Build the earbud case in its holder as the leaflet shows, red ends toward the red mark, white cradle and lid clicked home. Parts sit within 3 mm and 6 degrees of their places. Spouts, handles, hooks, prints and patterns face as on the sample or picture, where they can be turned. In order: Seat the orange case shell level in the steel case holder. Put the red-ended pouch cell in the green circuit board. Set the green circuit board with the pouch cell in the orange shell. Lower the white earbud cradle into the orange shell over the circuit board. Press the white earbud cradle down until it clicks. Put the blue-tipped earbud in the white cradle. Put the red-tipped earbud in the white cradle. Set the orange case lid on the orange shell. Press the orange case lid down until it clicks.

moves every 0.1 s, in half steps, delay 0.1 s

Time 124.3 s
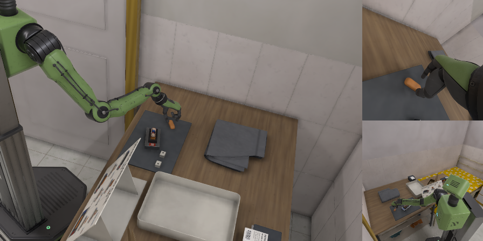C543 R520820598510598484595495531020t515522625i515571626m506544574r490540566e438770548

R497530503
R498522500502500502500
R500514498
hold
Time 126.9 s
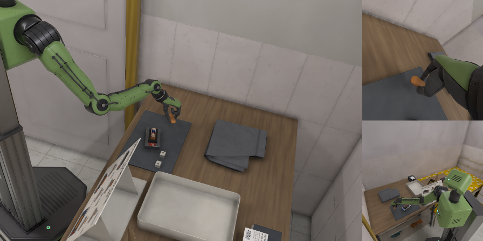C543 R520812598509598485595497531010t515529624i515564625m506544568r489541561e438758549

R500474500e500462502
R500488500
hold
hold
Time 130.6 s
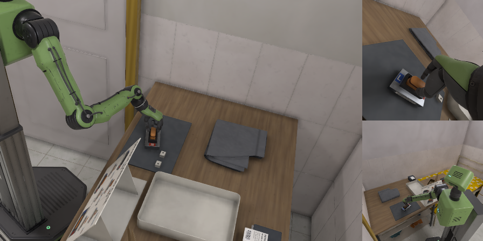C543 R498810568502599483600498500018t515524624i515570626m506544568r489541561e427754517

Rm500500505r500500504
Rm500499503
R500496500500502500500m500500502
R500490500500508500500r501500501
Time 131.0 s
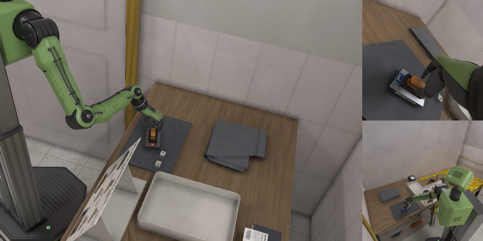C543 R498810568502599483600498499018t515523624i515570626m506543573r489541565e427754517

R500484500500514502500
R500480502500516502500m500500501
R500480502500516502500t500505500i499494500
R502484500500514502500
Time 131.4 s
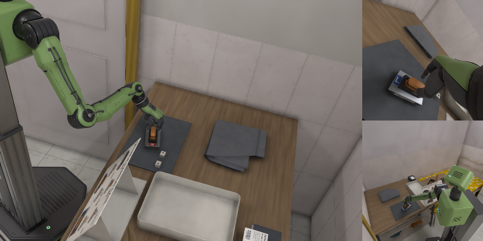C543 R498806568499599483599499488017t515524624i515569626m507543574r490541566e429754519

R502490500500510502500t500505500i500493500
Rt500504500i501493500
R500498500500502500500t500504500i501493500
Rt500504500i501493500
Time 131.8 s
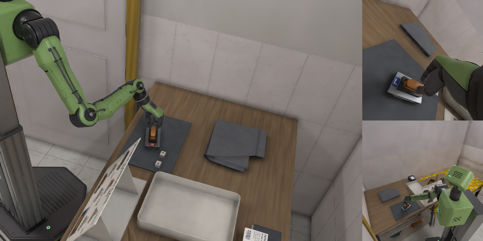C543 R498805568497599483599500483006t515531624i516560626m507543574r490541566e430754520

R500500500t500504500i501493500
Rt500504500i501493499
Rt500505500i501494499
Rt500505500
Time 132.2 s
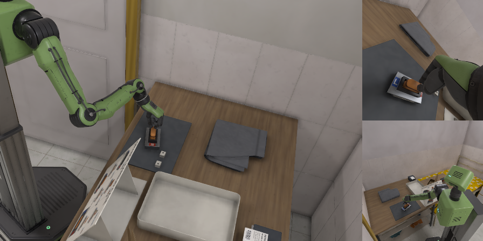C543 R498805568497599483599500483000t515535624i517552626m507543574r490541566e430754520

Rt500505500
Rt500505500
Rt500503500
Rt500505498i500495498m500500498r500500499
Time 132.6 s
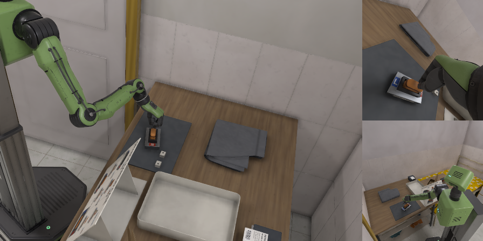C543 R498805568497599483599500483000t515539625i517552626m507543574r490541566e430754520

Ri501494498m500500497r500500497
Rm500500497
R500502500t501505499m500500497r500500497
R500514500e500516500
R500528500m500501498r499501498e500532500
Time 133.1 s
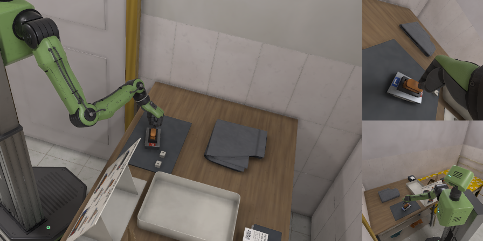C543 R498806568497599483599500483000t515539625i517551625m507543570r490541562e430755520

R500534502e500536500
R498530500e498528500
Rm500500499
hold
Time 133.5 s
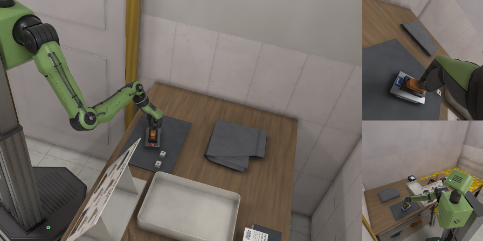C543 R498808569499599483599498484000t512540625i517552626m507544569r490542561e431760520

hold
hold
R500522492
R500512492e494490499
R500494492e494472499
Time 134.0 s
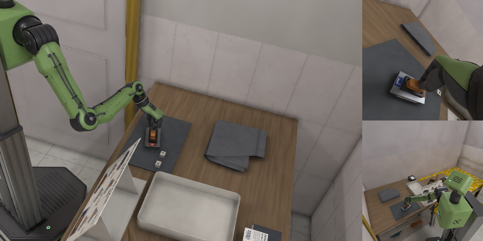C543 R498808569499599483599499484000t513539625i517552626m507544568r489542561e430760520

R499474494e497458497
R498458498e498456500
R498460500e500460500
R500476500e500474500
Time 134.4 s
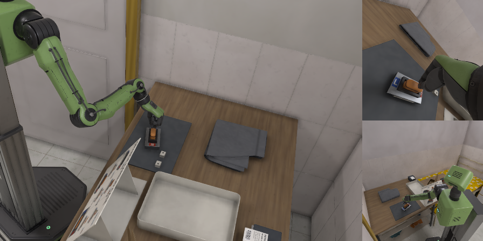C543 R498802568497599483599500483000t514540625i517551625m507544568r489542561e430751520

hold
hold
hold
hold
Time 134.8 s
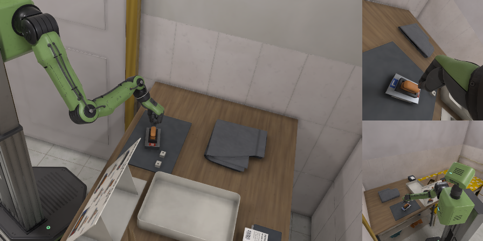C543 R499801568497599483599500483000t514540625i517551625m507544568r489542561e430750520

R485482501498500500500t501503499i500497499
R473464500t500489502i498512503m500500502r500499501
R465452499497498497500t500464502i497538502m500499505r501499504
R462450498497498497500t501451498i499547499m500500506r501499505
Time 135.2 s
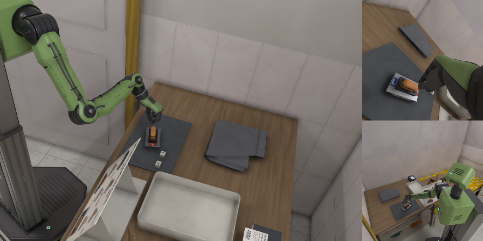C543 R495796568498598482599499483002t514534626i516557627m507544569r490541561e430749517

R464452498497500497500t501461496i500541496
R469458501496500499500r500500502
R475466503
R481474502498500500500
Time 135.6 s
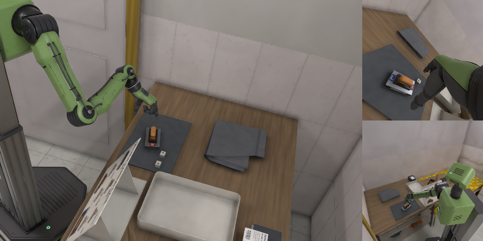C543 R488786567500598480599497484069t515489623i515602625m507544574r490540566e430747515

R490486500i500503499
R496496499
hold
hold
